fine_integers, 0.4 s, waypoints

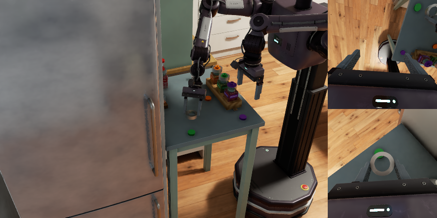R 620 -20 957, 37 44 -82, 77 -64 0, 56. L 488 217 1194, 0 0 -100, 0 -100 0, 110. Base. Camera 1314 1222 2058, -32 -73 -60, -91 42 -3
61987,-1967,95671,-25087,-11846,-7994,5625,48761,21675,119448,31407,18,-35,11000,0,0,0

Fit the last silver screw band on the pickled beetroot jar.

52968,-4433,99372,-18671,-17960,-6602,4650,48807,21643,119468,31412,9,-40,11000,-5,-14,4
